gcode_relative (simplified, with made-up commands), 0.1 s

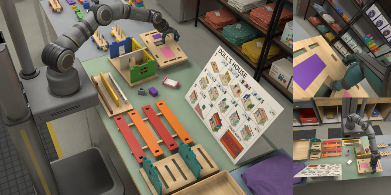R 682 173 77, 1 1 -100, 100 -2 1, 54, tips 13 6 105, 20 72 105, 5 72 105. Base. Camera -88 -1098 1103, 32 64 -70, 90 -44 0

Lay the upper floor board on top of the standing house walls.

G91 G1 X-5.6 Y-0.4 Z19.8 A0.0 B0.0 C0.0 S39.3
